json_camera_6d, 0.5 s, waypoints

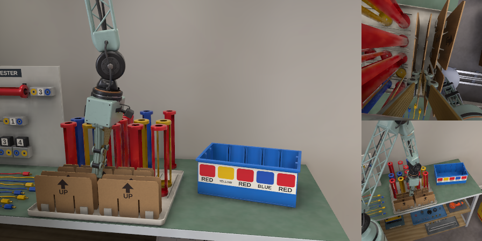R -263 158 1087, -17 96 24, -15 21 -96, 2. Base. Camera 1311, -1 -98 -22
{"arm": {"position": [-0.263, 0.158, 1.087], "rotation": [0.973, 0.201, -0.109, -0.153, 0.214, -0.965], "gripper": 0.002}, "base": [0.000, 0.000, 0.000]}

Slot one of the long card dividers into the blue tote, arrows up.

{"arm": {"position": [-0.245, 0.049, 1.060], "rotation": [0.973, 0.202, -0.109, -0.153, 0.214, -0.965], "gripper": 0.000}, "base": [0.000, 0.000, 0.000]}
